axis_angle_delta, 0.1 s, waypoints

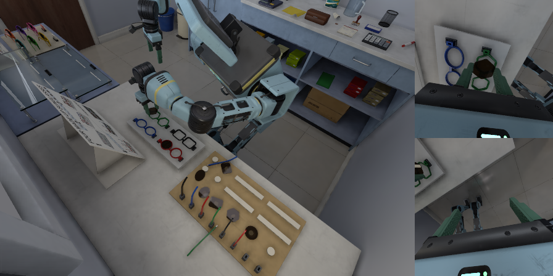R 401 -278 204, 0 0 -100, 0 -100 0, 110. L 526 -65 65, 0 1 -100, -96 -29 0, 45. Base. Camera 702 662 793, -35 -49 -80, -85 52 6

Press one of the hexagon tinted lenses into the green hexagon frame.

right position: 0.0 -0.1 0.0
left position: 0.0 0.2 0.1; rotation: 0.08 0.06 1.00 0.4; gripper: 4.0
base: 0.0 0.0 0.0
